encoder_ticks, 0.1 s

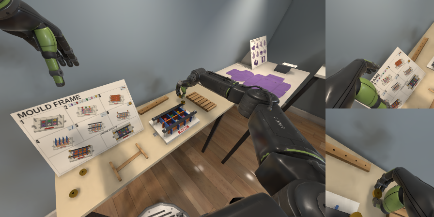R joints 82 41 -85 55 83 -48 2, 682 -331 81, 2 -1 -100, 98 21 1, 19, tips 15 29 124, 24 63 126, 6 63 125, -9 41 57, -21 40 52. L joints 124 36 -77 101 90 -102 64, 443 126 424, 0 0 -100, -100 0 0, 96, tips 15 12 123, 21 -106 124, 4 -106 125, -13 -107 122, -28 -104 102. Torso joints 356. Base. Camera 103 -25 550, 70 -22 -68, -29 -96 0
2979,2520,1076,2676,2992,1503,2075,19,15,29,124,24,63,126,6,63,125,-9,41,57,-21,40,52,3462,2463,1173,3198,3072,891,2781,96,15,12,123,21,-106,124,4,-106,125,-13,-107,122,-28,-104,102,356,0,0,2048

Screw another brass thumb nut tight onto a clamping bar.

2976,2566,1115,2716,3067,1464,1929,4,15,39,122,23,57,124,6,60,124,-10,42,57,-20,40,52,3462,2463,1173,3198,3072,890,2781,96,15,12,123,21,-106,124,4,-106,125,-13,-107,122,-28,-104,102,356,0,0,2048
